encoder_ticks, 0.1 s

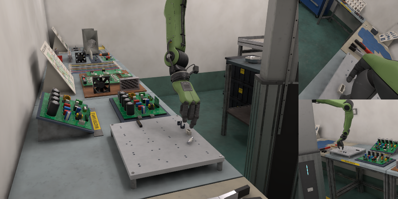R joints -62 56 93 11 32, 138 -417 43, 4 -7 -100, 90 43 1, 20, tips 15 23 124, 15 71 125, 6 43 74, -10 40 66. Torso joints 892. Base. Camera 979 -452 414, -94 -11 -33, -11 99 -2
1343,2682,3109,2170,2407,20,15,23,124,15,71,125,6,43,74,-10,40,66,892,0,0,2048

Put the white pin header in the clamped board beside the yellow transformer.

1372,2634,3106,2136,2349,20,15,23,124,15,71,125,6,43,75,-10,40,65,892,0,0,2048
